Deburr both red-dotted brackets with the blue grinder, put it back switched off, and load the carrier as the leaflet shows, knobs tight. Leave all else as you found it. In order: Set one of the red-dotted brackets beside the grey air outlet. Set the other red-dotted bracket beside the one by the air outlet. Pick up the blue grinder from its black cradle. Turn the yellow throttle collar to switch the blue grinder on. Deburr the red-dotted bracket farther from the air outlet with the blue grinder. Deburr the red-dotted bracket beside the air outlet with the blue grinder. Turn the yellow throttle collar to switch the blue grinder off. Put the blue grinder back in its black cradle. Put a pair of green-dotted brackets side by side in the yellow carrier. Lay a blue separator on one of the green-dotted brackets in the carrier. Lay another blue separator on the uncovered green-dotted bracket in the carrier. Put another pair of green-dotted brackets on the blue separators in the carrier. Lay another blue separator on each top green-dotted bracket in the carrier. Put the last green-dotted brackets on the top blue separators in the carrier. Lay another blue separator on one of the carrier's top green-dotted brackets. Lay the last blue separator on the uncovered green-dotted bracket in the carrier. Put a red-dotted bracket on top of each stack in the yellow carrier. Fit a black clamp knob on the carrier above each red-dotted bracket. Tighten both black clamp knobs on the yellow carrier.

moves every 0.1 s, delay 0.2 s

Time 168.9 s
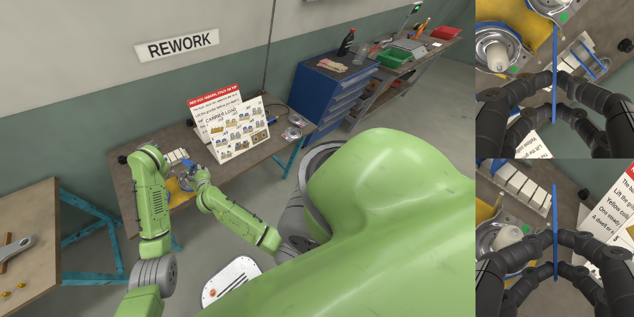C553 R451660360457544579548437561000t518494646i518508646m482507646r482493646e543627268 L418643349468582547410458512000t518506646i518492646m482493646r482507646e448628256

R492515495523488485500 L492514485508510517500
R493514495520490487500 L492517486507508516500
R493512496518492488500 L493518487506507516500
R494510497517493489500 L493518488506507516500
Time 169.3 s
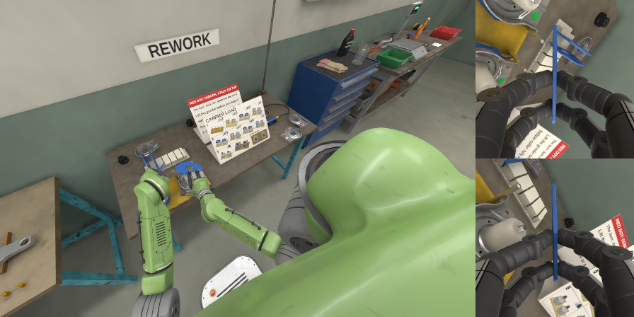C552 R447666358449527582518411541000t518494646i518508646m482507646r482493646e544632268 L414648344457566562426435518000t518506646i518492646m482493646r482507646e451637237

R495511497516494489500 L494519488506507516500
R496513497514496490500 L494519487506506515500
R496513497513497492500 L493519487505505516500
R498508498508498496500 L493519487505504517500
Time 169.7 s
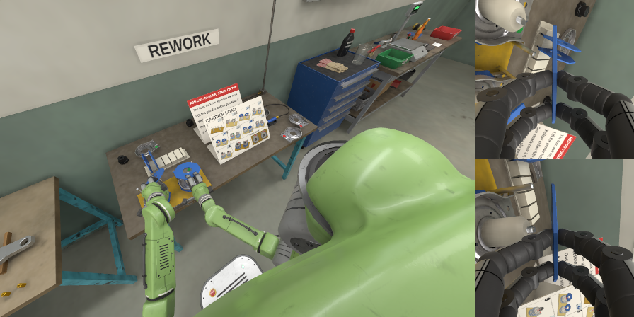C552 R444672357445516582497402517000t518494646i518508646m482507646r482493646e542637269 L410657338450549572447417519000t518506646i518492646m482493646r482507646e454642219

L493520488506504517500
L494519488506504516500
R501499499500500500500 L495517489504504515500
L496515490503502513500
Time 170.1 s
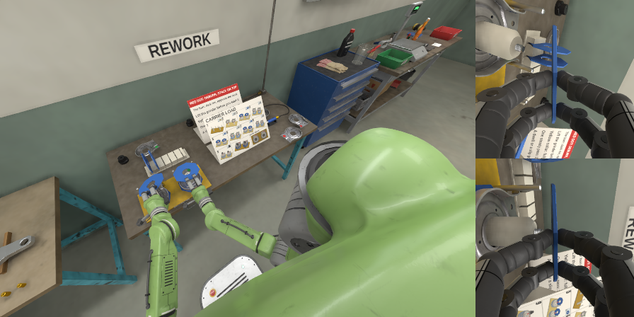C552 R444674357444512582493401510000t518494646i518508646m482507646r482493646e541639270 L407664334446531578469406515000t518506646i518492646m482493646r482507646e456643209

L496512492503502511500
L497511494503501509500
L497511495503501508500
L498511495502501507500
